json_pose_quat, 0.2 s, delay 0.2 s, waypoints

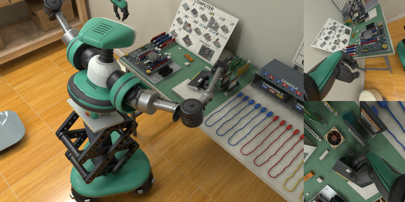R 536 -277 898, 0 85 -52, 20 -51 -84, 12, tips 16 34 124, 23 62 124, 6 60 125, -9 40 58, -21 40 53. L 455 364 1025, 1 0 -100, -49 87 0, 13, tips 15 -33 125, 24 -61 126, 7 -61 126, -10 -41 66, -21 -39 59. Base. Camera -416 -951 1964, 44 51 -74, 76 -65 -1
{"right": {"position": [0.536, -0.277, 0.898], "rotation": [0.488, -0.867, -0.087, -0.048], "gripper": 0.012, "thumb": [0.016, 0.034, 0.124], "index": [0.023, 0.062, 0.124], "middle": [0.006, 0.060, 0.125], "ring": [-0.009, 0.040, 0.058], "little": [-0.021, 0.040, 0.053]}, "left": {"position": [0.455, 0.364, 1.025], "rotation": [0.005, -0.254, 0.967, -0.001], "gripper": 0.013, "thumb": [0.015, -0.033, 0.125], "index": [0.024, -0.061, 0.126], "middle": [0.007, -0.061, 0.126], "ring": [-0.010, -0.041, 0.066], "little": [-0.021, -0.039, 0.059]}, "base": [0.000, 0.000, 0.000]}

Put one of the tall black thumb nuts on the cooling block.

{"right": {"position": [0.532, -0.277, 0.922], "rotation": [0.485, -0.869, -0.092, -0.044], "gripper": 0.000, "thumb": [0.017, 0.056, 0.115], "index": [0.022, 0.052, 0.122], "middle": [0.005, 0.047, 0.120], "ring": [-0.009, 0.041, 0.058], "little": [-0.021, 0.041, 0.052]}, "left": {"position": [0.455, 0.365, 1.024], "rotation": [0.007, -0.259, 0.966, -0.003], "gripper": 0.014, "thumb": [0.015, -0.032, 0.125], "middle": [0.007, -0.060, 0.126], "little": [-0.021, -0.040, 0.059]}, "base": [0.000, 0.000, 0.001]}
